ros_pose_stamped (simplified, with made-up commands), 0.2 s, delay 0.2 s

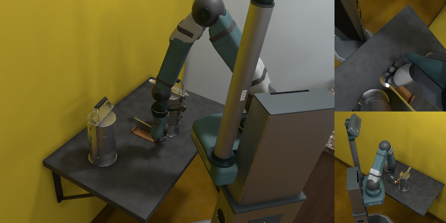R 285 243 59, 42 -43 -80, -56 57 -60, 0, tips 15 40 124, 22 53 125, 4 52 126. Base. Camera -683 583 964, 75 -27 -60, -27 -96 9
pose: {position: {x: 0.2848, y: 0.2431, z: 0.0588}, orientation: {x: -0.359, y: 0.878, z: -0.293, w: 0.122}}
gripper: {position: 0.0000}
thumb: {thumb_x: 0.0154, thumb_y: 0.0404, thumb_z: 0.1243}
index: {index_x: 0.0216, index_y: 0.0528, index_z: 0.1254}
middle: {middle_x: 0.0042, middle_y: 0.0522, middle_z: 0.1255}
base: {forward: 0.0000, left: 0.0000, turn_left: 0.000}

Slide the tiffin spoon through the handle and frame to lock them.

pose: {position: {x: 0.2713, y: 0.2562, z: 0.0579}, orientation: {x: -0.336, y: 0.887, z: -0.296, w: 0.114}}
gripper: {position: 0.0003}
thumb: {thumb_x: 0.0157, thumb_y: 0.0472, thumb_z: 0.1221}
index: {index_x: 0.0212, index_y: 0.0493, index_z: 0.1242}
middle: {middle_x: 0.0044, middle_y: 0.0495, middle_z: 0.1242}
base: {forward: -0.0001, left: 0.0000, turn_left: 0.000}
